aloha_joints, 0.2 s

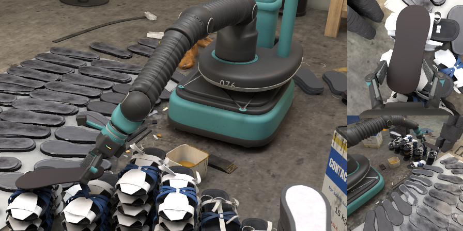R joints 2 77 39 -38 45 -97, 922 -133 200, 37 -45 -81, -86 -50 -11, 78. Torso joints 9. Camera 2061 568 1044, -83 -33 -44, -40 91 6
[0.036, 1.346, 0.681, -0.664, 0.791, -1.695, 0.81, 0.009]

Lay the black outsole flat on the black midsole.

[0.057, 1.211, 0.866, -0.681, 0.745, -1.675, 0.71, 0.009]
